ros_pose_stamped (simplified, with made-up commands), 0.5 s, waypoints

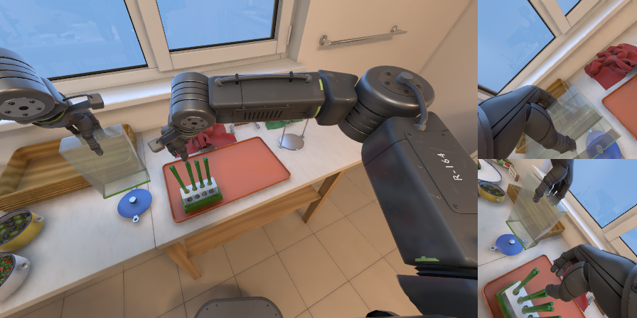R 451 133 217, 0 0 -100, 73 68 0, 21, tips 12 23 105, 20 56 105, 6 56 106, -8 34 55, -18 32 50. L 465 319 256, 0 0 -100, -90 -43 0, 52, tips 13 -2 105, 18 -66 105, 4 -67 105, -10 -66 102, -23 -72 92. Base. Head -3 47. Camera 133 -2 534, 68 -3 -73, -5 -100 0
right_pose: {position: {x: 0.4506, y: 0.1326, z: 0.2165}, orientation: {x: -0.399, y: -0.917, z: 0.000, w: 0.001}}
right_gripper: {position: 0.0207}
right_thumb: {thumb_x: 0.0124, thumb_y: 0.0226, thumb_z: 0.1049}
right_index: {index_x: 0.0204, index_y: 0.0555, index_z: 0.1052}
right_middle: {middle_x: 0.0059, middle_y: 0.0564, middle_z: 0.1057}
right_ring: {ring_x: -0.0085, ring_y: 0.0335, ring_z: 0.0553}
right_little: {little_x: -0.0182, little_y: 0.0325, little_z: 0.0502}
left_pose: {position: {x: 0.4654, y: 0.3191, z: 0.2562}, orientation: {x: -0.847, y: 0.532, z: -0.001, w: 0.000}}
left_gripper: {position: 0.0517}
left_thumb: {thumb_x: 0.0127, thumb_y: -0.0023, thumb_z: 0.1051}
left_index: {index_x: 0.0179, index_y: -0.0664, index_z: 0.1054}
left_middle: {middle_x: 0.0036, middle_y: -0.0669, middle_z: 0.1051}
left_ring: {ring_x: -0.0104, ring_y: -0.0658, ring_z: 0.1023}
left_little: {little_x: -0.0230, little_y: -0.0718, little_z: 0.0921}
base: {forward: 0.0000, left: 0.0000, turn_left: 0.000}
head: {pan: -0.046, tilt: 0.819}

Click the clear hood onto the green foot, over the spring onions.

right_pose: {position: {x: 0.4486, y: 0.1326, z: 0.2181}, orientation: {x: -0.399, y: -0.917, z: 0.000, w: 0.001}}
right_gripper: {position: 0.0213}
right_thumb: {thumb_x: 0.0125, thumb_y: 0.0226, thumb_z: 0.1049}
right_ring: {ring_x: -0.0085, ring_y: 0.0335, ring_z: 0.0552}
right_little: {little_x: -0.0180, little_y: 0.0324, little_z: 0.0503}
left_pose: {position: {x: 0.4655, y: 0.3190, z: 0.2565}, orientation: {x: -0.847, y: 0.532, z: -0.001, w: 0.000}}
left_gripper: {position: 0.0369}
left_thumb: {thumb_x: 0.0117, thumb_y: -0.0143, thumb_z: 0.1053}
left_index: {index_x: 0.0177, index_y: -0.0595, index_z: 0.1045}
left_middle: {middle_x: 0.0037, middle_y: -0.0648, middle_z: 0.1048}
left_ring: {ring_x: -0.0093, ring_y: -0.0627, ring_z: 0.1022}
base: {forward: 0.0000, left: -0.0001, turn_left: 0.000}
